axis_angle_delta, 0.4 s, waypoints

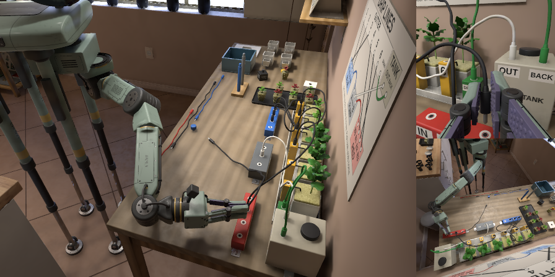R 717 -632 97, 100 -1 -4, 0 -100 2, 11. Base. Camera 610 -1104 724, 4 78 -63, 100 -6 -1

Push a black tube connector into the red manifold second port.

position: 0.4 0.0 -0.7; rotation: 0.03 -0.12 0.99 0.2; gripper: 0.0
base: 0.0 0.1 0.0
